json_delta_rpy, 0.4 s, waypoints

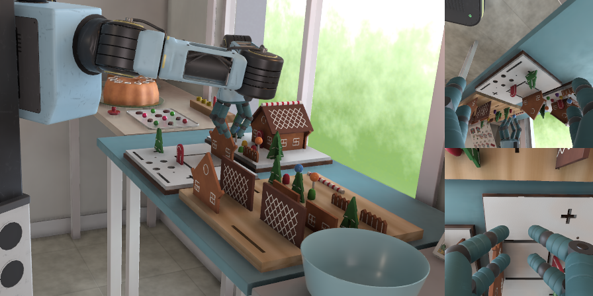R 495 -241 961, 0 1 -100, -87 49 1, 20, tips 19 -18 131, 19 18 131, -19 18 130, -19 -18 131. L 414 220 1057, 15 -51 -85, 97 25 2, 112, tips 19 66 131, 19 -66 131, -19 -66 131, -19 66 131. Base. Camera -769 -978 1352, 82 49 -29, 53 -85 6

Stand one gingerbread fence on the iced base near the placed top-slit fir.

{"right": {"position": {"x": -17.6, "y": -165.8, "z": -2.8}, "rotation": {"roll": -0.5, "pitch": 0.2, "yaw": -0.8}, "thumb": {"thumb_x": 0.0, "thumb_y": 0.1, "thumb_z": 0.0}, "index": {"index_x": 0.0, "index_y": 0.4, "index_z": -0.1}, "middle": {"middle_x": 0.0, "middle_y": 0.1, "middle_z": -0.1}, "ring": {"ring_x": 0.0, "ring_y": -0.1, "ring_z": 0.0}}, "left": {"position": {"x": 0.0, "y": -0.3, "z": 0.1}, "rotation": {"roll": 0.1, "pitch": 0.0, "yaw": 0.0}}, "base": {"forward": 0.1, "left": 0.1, "turn_left": 0.0}}
